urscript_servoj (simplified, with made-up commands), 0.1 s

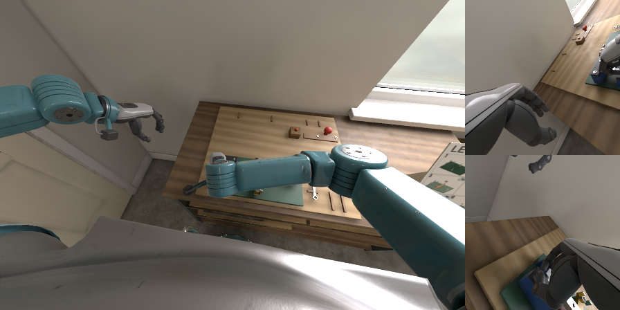R joints 67 1 -99 105 22 -90 91, 359 103 81, 0 0 -100, 96 27 0, 0, tips 18 36 106, 19 56 108, 6 45 63. L joints 100 88 -105 131 63 -48 33, 411 320 199, 0 0 -100, -94 34 0, 33, tips 15 -23 124, 23 -70 126, 7 -71 126. Torso joints 326. Base. Camera 130 12 587, 53 9 -85, 17 -99 0
right: servoj([1.1620, 0.0097, -1.7234, 1.8339, 0.3816, -1.5755, 1.5888])
right: rq_move(255)
right: set_thumb([0.018, 0.036, 0.106])
right: set_index([0.019, 0.056, 0.108])
right: set_middle([0.006, 0.045, 0.063])
left: servoj([1.7460, 1.5303, -1.8354, 2.2902, 1.0997, -0.8431, 0.5746])
left: rq_move(167)
left: set_thumb([0.015, -0.023, 0.124])
left: set_index([0.023, -0.070, 0.126])
left: set_middle([0.007, -0.071, 0.126])
set_torso([0.326])
set_base([0.000, 0.000, 0.0000])

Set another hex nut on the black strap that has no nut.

right: servoj([1.1577, 0.0102, -1.7255, 1.8290, 0.3770, -1.5699, 1.5884])
right: set_thumb([0.019, 0.042, 0.104])
right: set_index([0.020, 0.050, 0.104])
left: set_thumb([0.015, -0.022, 0.124])
set_base([0.000, 0.000, 0.0003])
